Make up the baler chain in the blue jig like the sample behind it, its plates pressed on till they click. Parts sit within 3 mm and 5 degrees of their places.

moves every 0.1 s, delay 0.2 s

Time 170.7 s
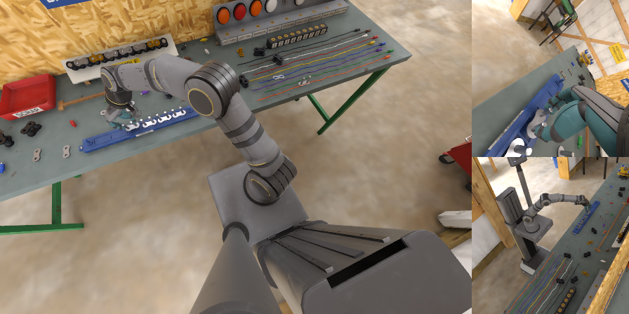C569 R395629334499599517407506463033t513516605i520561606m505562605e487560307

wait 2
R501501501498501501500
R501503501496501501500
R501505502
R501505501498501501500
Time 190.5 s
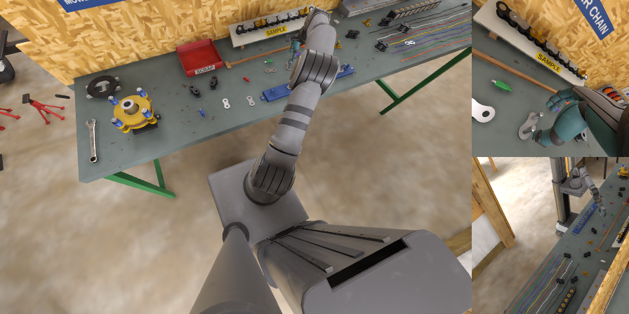C569 R568630426500600500511500599047t513510604i520569606m506569605e546570325

hold
R499505500
R499509499499499500500
R498515499
R499517500
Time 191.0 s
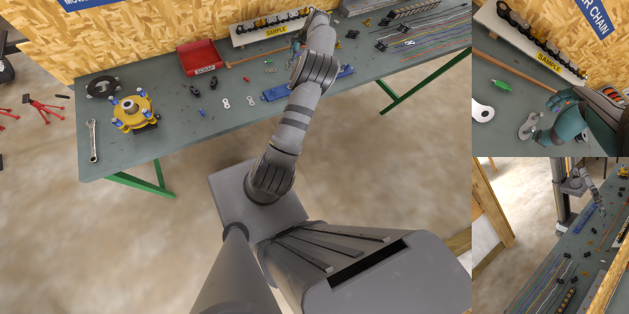C569 R568630426500600501511500599047t513510604i520569606m506569605e546570325

R499516500
R500512500
hold
hold
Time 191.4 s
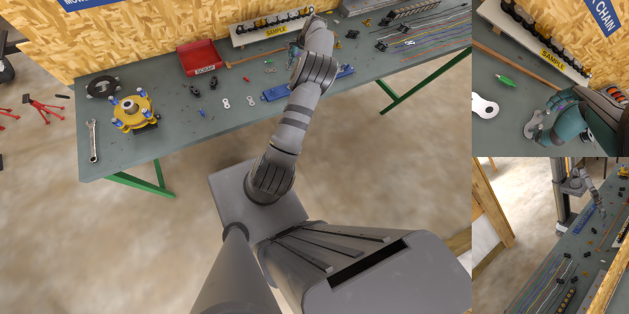C569 R568635426500600500510500600047t513510604i520569606m506569605e547572326

hold
hold
Rt500506500i500496499m500495500
hold
Ri500495500m500495500
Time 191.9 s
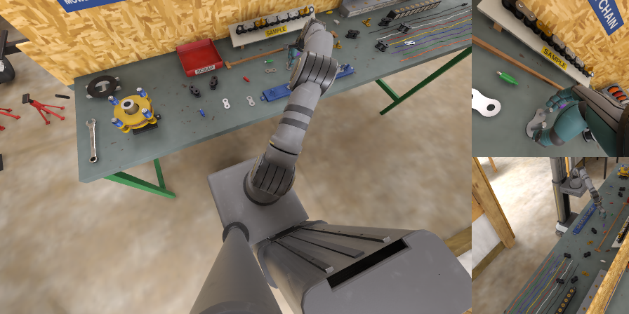C569 R568637425500600500510500600047t513510604i520569606m506569605e547572326

Rt500504500i500496500m500495500
Rt500504500i500496500
Rt500501500i500499500m500499500
Rt500506500i500499500m500499500
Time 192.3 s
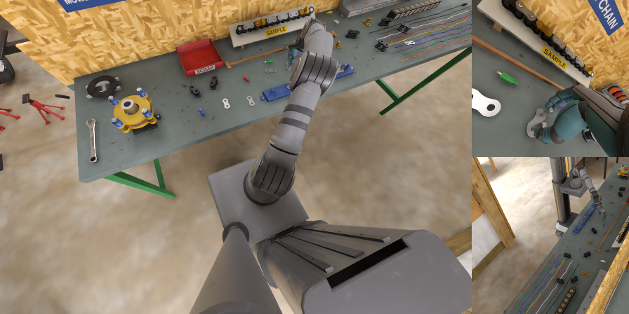C569 R568637425500600500510500600037t513515604i520564605m505564605e547572326

Rt500507499i500498500m500498499
R499494500500501500500i500497500m500497499
R499484500t500505499
R498470495501507501500
R495457484502517502500
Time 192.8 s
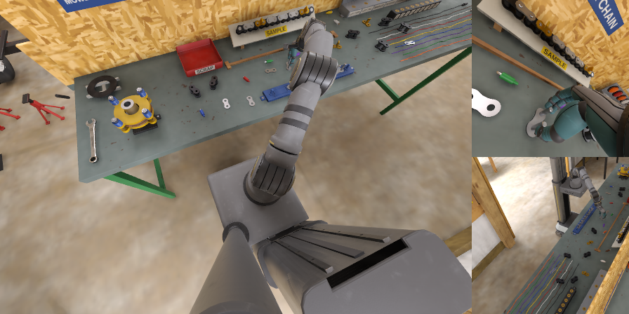C569 R568637425500600499510501600034t513517604i520564605m505563605e547572326

R490456470503527503500
R485463457503534504500t501506499i499496499
R483477449503537505500t501507499m500496499
R482488445503539506500i499495499
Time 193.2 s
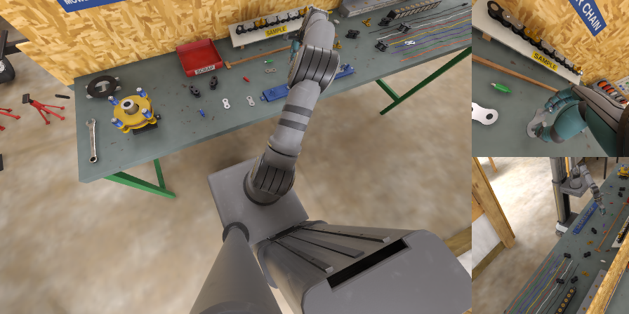C569 R566626422498600501524499597034t513516604i520564605m505563605e541564321

R481495443502540506500
R481498442502540507500
R480502440501539507500
R480506439501537507500
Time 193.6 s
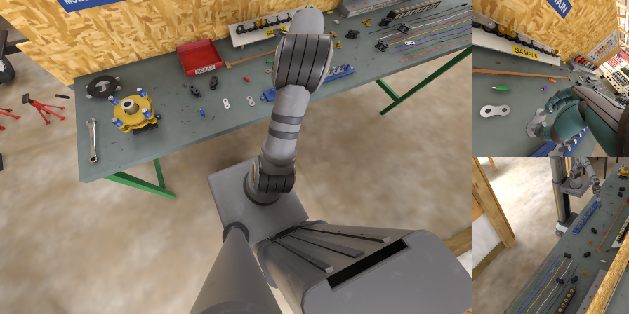C569 R560620405494600507561498579033t513516604i520563605m505562605e528551308

R483514447500531506500
R488524464500521504500
R494529480499512502500
R497527492
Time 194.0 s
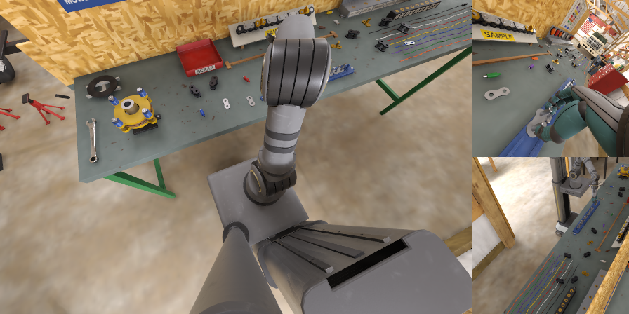C569 R554621387489599512588503548033t513516604i520563605m505562605e522545295

R499519497t500506500i499497500m500498500
Rt500505500
Rt500506500
Rt500507498i499496499m500497499
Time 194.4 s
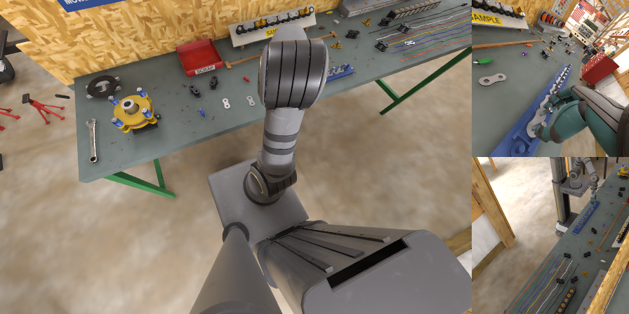C569 R552630382489599513592505539033t513516604i520563605m505562605e521545295

hold
hold
R501502501501500501500t501507499
R501505501503501502500
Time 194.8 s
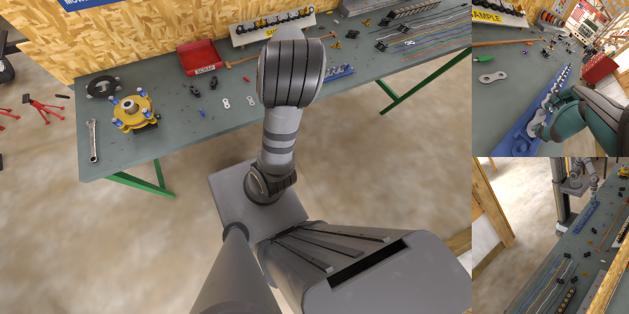C569 R552631382489599513592505539033t513516604i520563605m505562605e521545296

R501506501
R501506500
R502503499501499501500
R503502499500499500500
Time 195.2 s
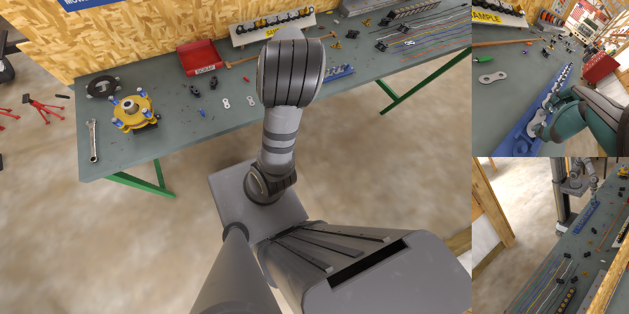C569 R552632382488598515592506538033t513516604i520563605m505562605e521545296

R503501500497499498500
R501501501494499495500
R498501503491499493500
R497501504490500492500
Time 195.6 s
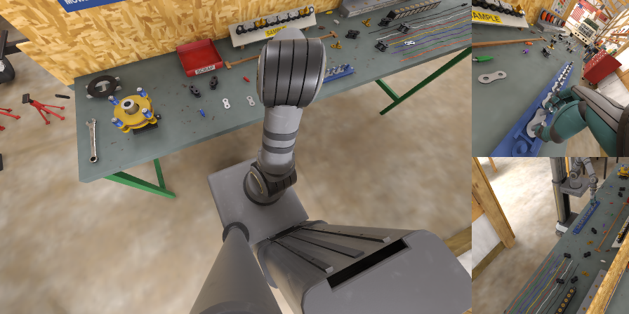C569 R553633382487598515592506539033t513516604i520563605m505562605e521545296

R497501504492500494500
hold
hold
hold
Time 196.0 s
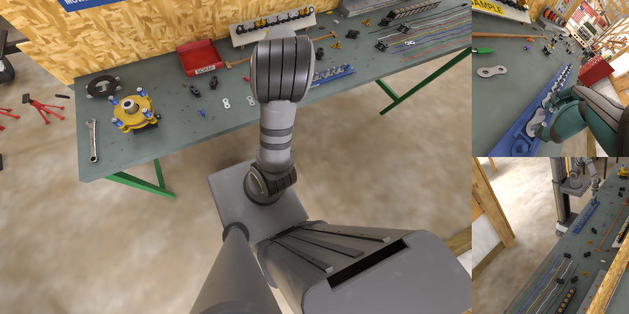C569 R553633382495600505592503539033t513516604i520563605m505561605e518547300

Rt499508499m501498500
hold
Rt500504500i500498500m500499500
Rt501500500i500499500m499500500
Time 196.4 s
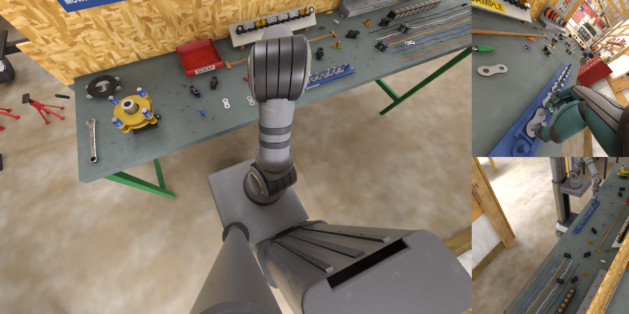C569 R552633382496600504592502539033t513516604i520563605m505562605e518547301

Rt500499500i500501500m500501500
R501499500t500498500i500502500m500502500
R501493500500500499500t500498500i500503500m500503500
R501482500499500499500t500497500i500503500m500503500
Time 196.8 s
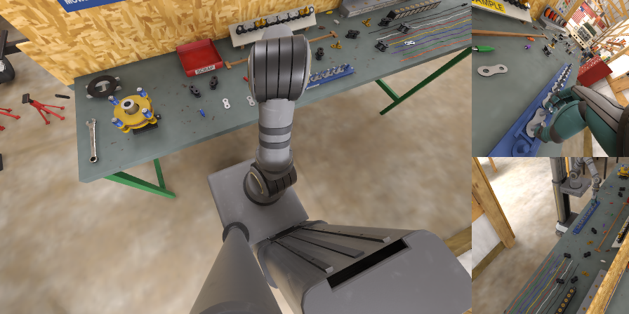C569 R552633382496600504592502539036t513515605i520564605m505563605e518547301

R500474501498500498500t500496500i500504500m500505500
R499471501497500497500
R499477501497500497500
R499485501
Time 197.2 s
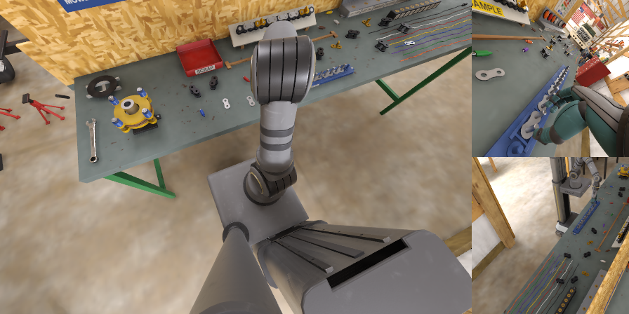C569 R553628382497600503592501539043t513511605i520568605m505567605e519547299

hold
hold
hold
hold
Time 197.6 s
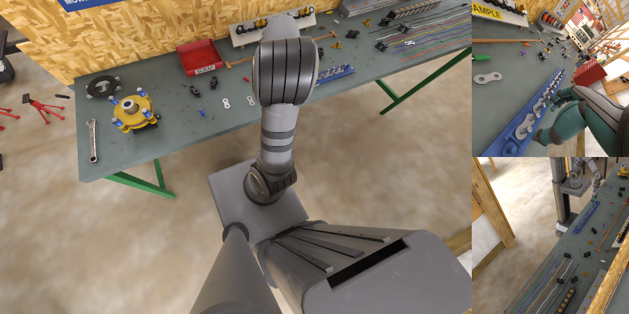C569 R552623382500600501592500539046t513510605i520569605m505569605e519546298

Rt500499500i500501500
Rt499495500i498506501m500492498
Rt500488501i496513501m499475483
Rt500483499i495517499m500470467
Rt500485498i494514497m501478463
Rm501491477
Rt500495499i498503499
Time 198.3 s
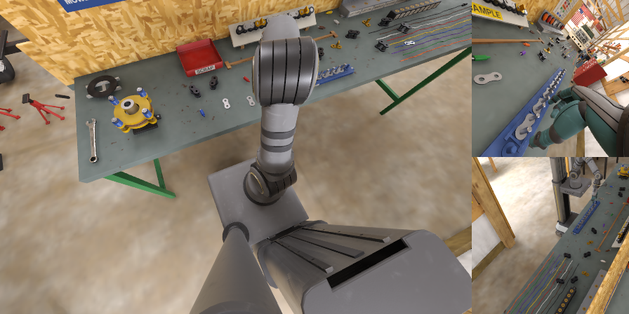C569 R552623382500600501592500539052t513499605i517582606m504545589e519546298

Rm500500495
hold
hold
R489500500500499500500t500503501i500497501
